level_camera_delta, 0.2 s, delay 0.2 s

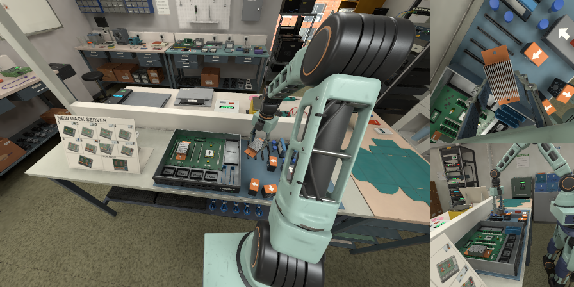R 223 556 516, 1 100 0, 70 0 -72, 55. Base. Head -1 47. Camera 697, 0 73 68, 100 0 0

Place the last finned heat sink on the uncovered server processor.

R395500512500466500489 B500500500
